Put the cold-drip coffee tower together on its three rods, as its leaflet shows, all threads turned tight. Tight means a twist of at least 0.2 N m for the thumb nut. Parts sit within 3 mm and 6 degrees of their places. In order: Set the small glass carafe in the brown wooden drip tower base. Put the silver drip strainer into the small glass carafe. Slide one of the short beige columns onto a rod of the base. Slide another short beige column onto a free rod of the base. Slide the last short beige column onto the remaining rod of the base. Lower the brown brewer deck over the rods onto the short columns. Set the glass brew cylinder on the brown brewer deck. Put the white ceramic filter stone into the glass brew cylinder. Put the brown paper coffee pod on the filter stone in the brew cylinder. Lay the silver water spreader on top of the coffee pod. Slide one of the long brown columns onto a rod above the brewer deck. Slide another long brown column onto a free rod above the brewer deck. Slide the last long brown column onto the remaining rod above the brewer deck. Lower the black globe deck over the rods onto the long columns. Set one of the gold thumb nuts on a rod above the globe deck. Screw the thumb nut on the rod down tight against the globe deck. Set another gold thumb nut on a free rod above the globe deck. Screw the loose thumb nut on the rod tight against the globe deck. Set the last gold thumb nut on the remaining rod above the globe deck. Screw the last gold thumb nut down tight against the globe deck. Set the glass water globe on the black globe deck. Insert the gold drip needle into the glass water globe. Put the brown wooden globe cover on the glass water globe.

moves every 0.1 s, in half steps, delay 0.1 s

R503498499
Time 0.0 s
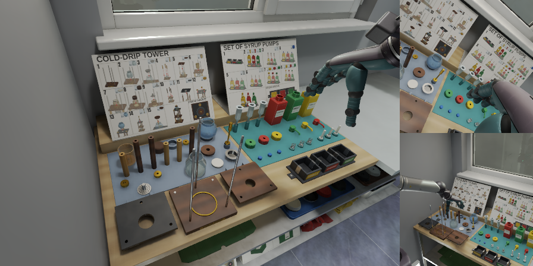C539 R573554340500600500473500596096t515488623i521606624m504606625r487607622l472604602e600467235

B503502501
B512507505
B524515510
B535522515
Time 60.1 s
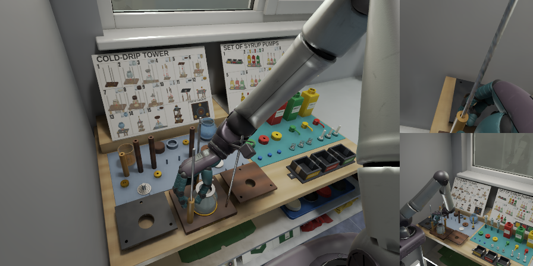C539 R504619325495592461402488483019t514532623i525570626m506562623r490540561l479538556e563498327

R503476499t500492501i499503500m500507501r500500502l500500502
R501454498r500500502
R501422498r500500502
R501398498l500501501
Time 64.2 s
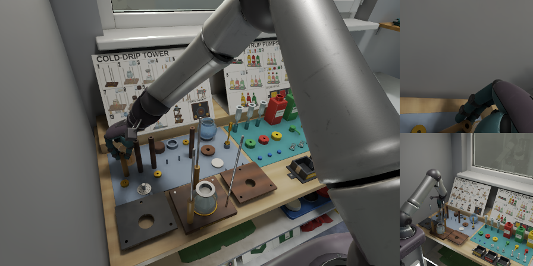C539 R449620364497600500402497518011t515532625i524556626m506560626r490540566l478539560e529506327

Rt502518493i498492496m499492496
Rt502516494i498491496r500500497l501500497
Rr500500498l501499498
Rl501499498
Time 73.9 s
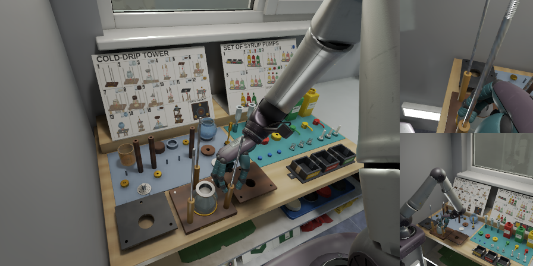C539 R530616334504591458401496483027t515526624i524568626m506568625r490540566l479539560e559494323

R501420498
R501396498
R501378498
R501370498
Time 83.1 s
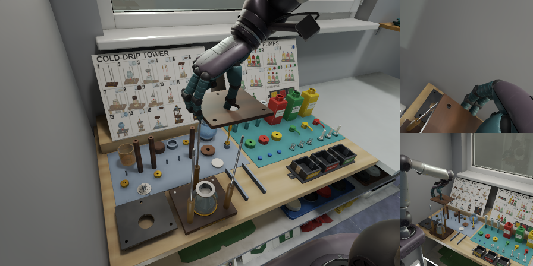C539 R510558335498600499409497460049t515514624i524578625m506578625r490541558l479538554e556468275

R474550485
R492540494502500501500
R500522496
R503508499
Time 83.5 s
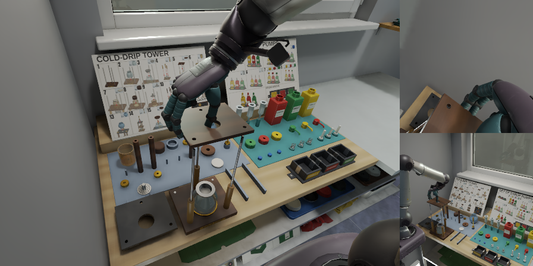C539 R503567332498600499409497460049t515514624i524578625m506578625r490541558l479538554e555469278

hold
hold
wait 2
R504498500
hold
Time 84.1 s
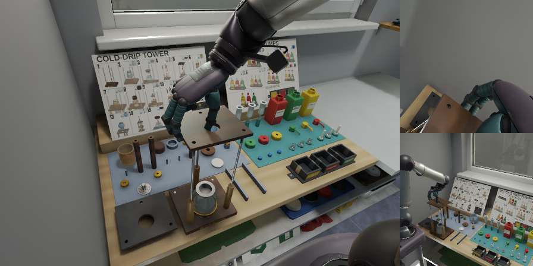C539 R503568332497600499409497460049t515514624i524578625m506578625r490541558l479538554e555469279

hold
hold
R502504496504500500500
R502508496506498501500
R503512495
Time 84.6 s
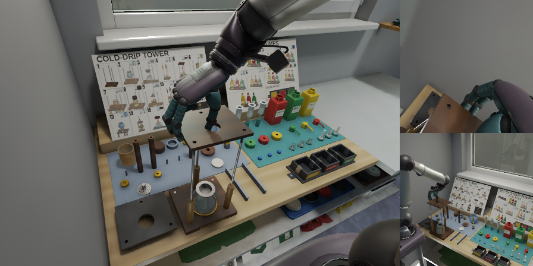C539 R503568332497600500409498460049t515514624i524578625m506578625r490541558l479538554e555469279

R504512497
R503512499
R503508499
R503504499
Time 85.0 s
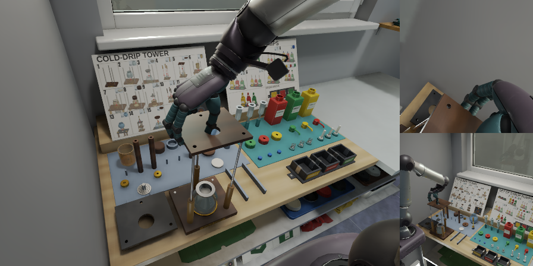C539 R503570332497600502409498459049t515514624i524578625m506578625r490541558l479538554e555469279

hold
R501500498
hold
hold
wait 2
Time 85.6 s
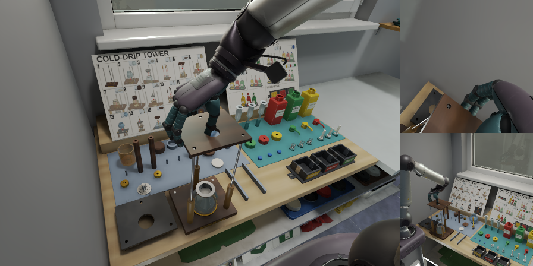C539 R503571332497600502409498459049t515514624i524578625m506578625r490541558l479538554e555469279

R503512499
R503528499
R503550499
R503562499
R504568497
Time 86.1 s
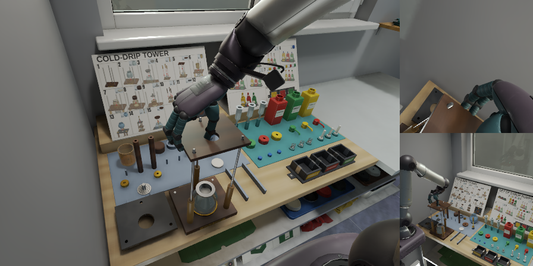C539 R503576332497600502409498459049t515514624i524578625m506578625r490541558l479538554e555470283

R504570497
R502570496e489520550
R501570498
R501570498
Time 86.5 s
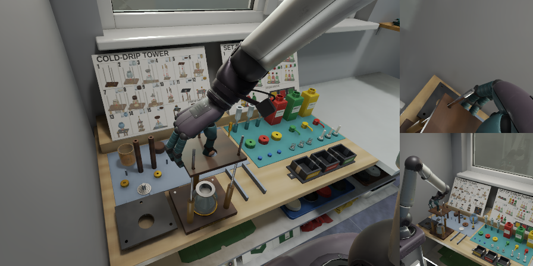C539 R503587332497600502409498459049t515514624i524578625m506578625r490541558l479538554e554473292

R503570499
R504570497
R504568497
R503562499
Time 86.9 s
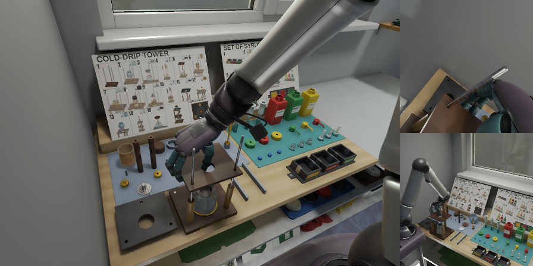C539 R503601332497600502409498459049t515514625i524578625m506578625r490541558l479538554e553478302

R503554499
R501540498
R501528498
R501514498
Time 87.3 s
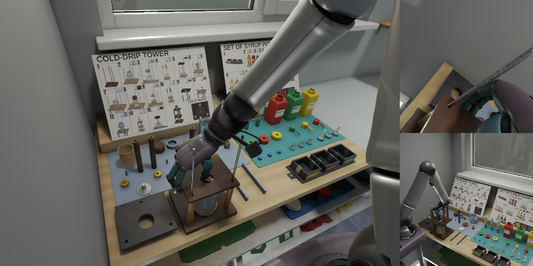C539 R503611332497600502409498459049t515514625i524578625m506578625r490541558l479538554e553483311

hold
R503500499
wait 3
Rt502526495i499487498m500488497l500500501
Rt501509499i500496499m500496499l500500501
Rt500499500i500501500m500501500l501500500
Rt500497500i500503500m500503500l501500500
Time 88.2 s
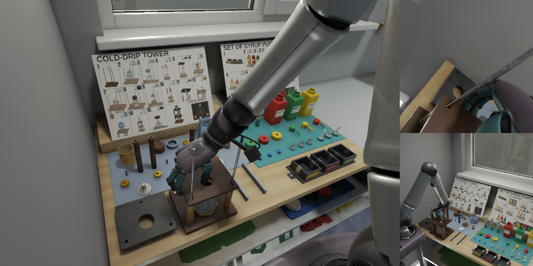C539 R503614332497600502409498459050t515514625i524579625m506579625r490541558l479538554e553485313

Rt500495500i500505500m500505500
Rt500493500i500507500m500508500r500499502l500500502
Rt500496500i500504500m500504500r500499506
Rt500499500l500501504
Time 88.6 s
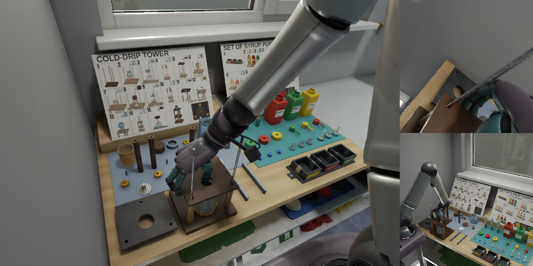C539 R503614332497600502409498459061t515508625i524585625m506585625r490540558l479538555e553485313

hold
Rt500501500r500500502l500501503
Rr500500502
Rr500500502
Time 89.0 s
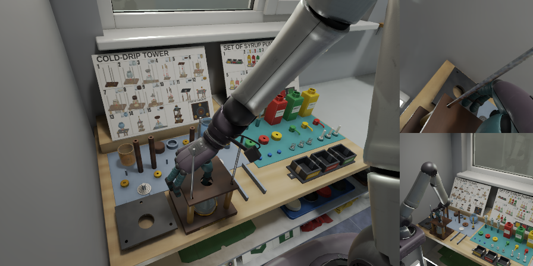C539 R503614332497600502409498459064t515507625i524586625m506586625r490540564l479539559e553485313

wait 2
R501478498t500496500i500504500m500504500
R501452498
R501416498
R501392498
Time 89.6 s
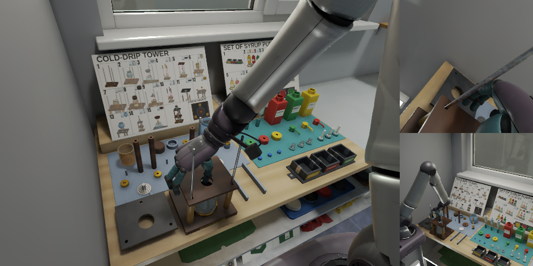C539 R503612332497600502409498459067t515506625i524588625m506588625r490540566l478539560e553483310

R497376501502500501500
R493370505502498501500
R482372514504496502500
R470378525
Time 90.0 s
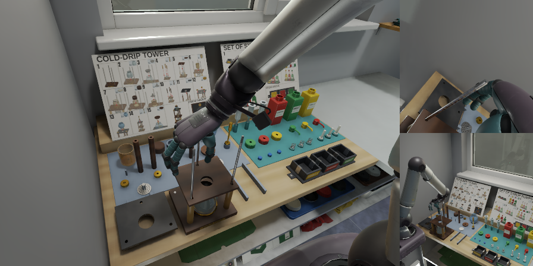C539 R503590332497600503409498459071t515504625i524590625m506590625r490540566l478539560e554473293

R449400542501498503500
R429426559501498503500
R412466571503496504500e467522559
R404500578
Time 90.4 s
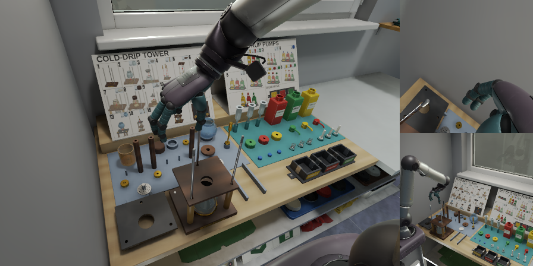C539 R494571339495600505410498457071t515504625i524590625m506590625r490540566l478539560e553471287

R404530578504496502500
R407548577504498502500
R411560573505498503500
R413568569505498504500
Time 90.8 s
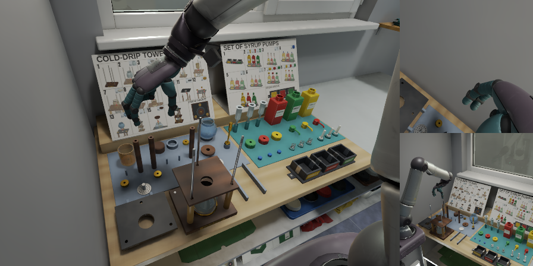C539 R477574353495600506411498455071t515504625i524590625m506590625r490540566l478539560e545479303

R417576566505496504500
R419582565
R426590562505498503500
R433596556505498503500
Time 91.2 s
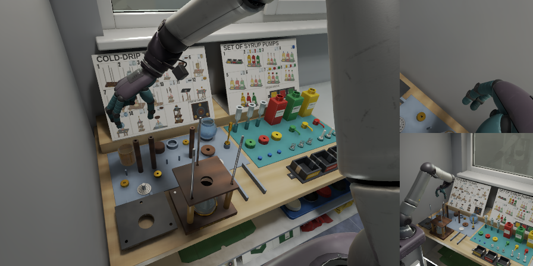C539 R462587366493599507412497453071t515504625i524590625m506590625r490540566l478539560e535492318

R444602546
R456602536503496504500e453594546
R472596526
R483582516503498504500
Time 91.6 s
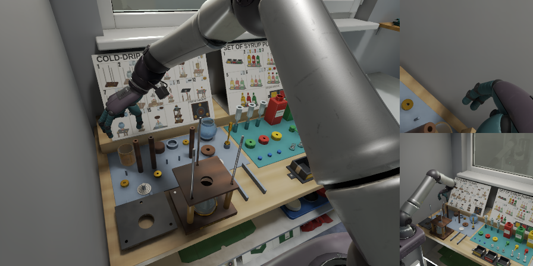C539 R451605375492599509412497452071t515504625i524590625m506590625r490540566l478539560e526509329

R494562508504500502500
R499542502504500502500
R501522498
hold
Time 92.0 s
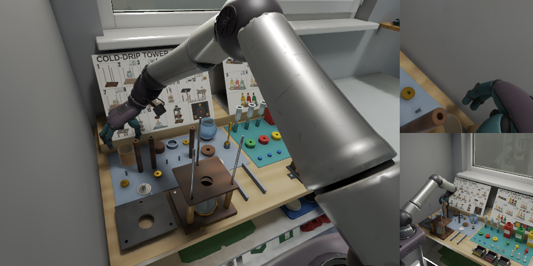C539 R448617378491599510413497451071t515504625i524590625m506590625r490540566l478539560e523518332

R503500499
hold
hold
R503510499t500505500i499495500m500495500
R503524499
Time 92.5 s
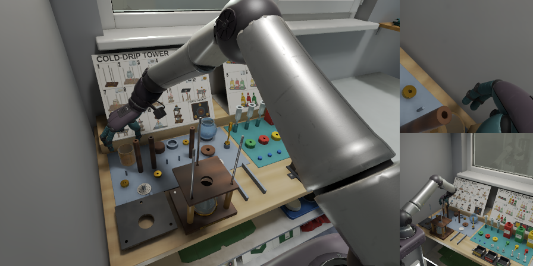C539 R448619377491599511413497451071t515504625i524590625m506590625r490540566l478539560e523519333

R503534499i500495500m500495500
R503536499t500504500i500495500m500495500
R503530499t500504500i500495500m500495500
R503522499t500504500i500495500m500495500
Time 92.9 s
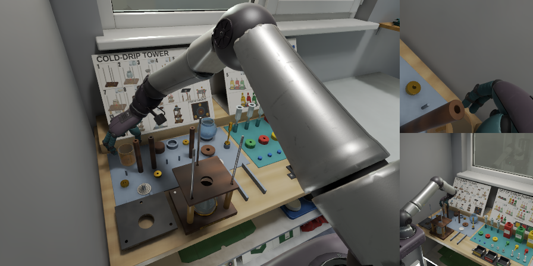C539 R448624378491599511413497451060t515509625i524584625m506584625r490540566l478539560e522523334

Rt500504500i500495500m500495500
Rt500504500i500495500m500495500
Rt500504500i500499500m500495500
Rt500503500i500499500m500499500
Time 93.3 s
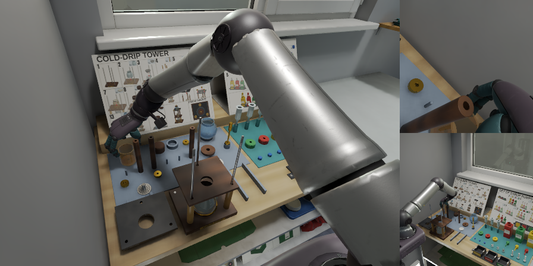C539 R448627378491599511413497451050t515513625i524578625m506577625r490540566l478539560e522525335

Rt500510499i500496500m500497499r500501498l501500498
Rt501517498i499492499m500494498r500500497
Rt501518497i499492499m500492498r500500497l501500497
R501496498t501518497i499490498m500490498r500500497
R501478498r500500497l501500497
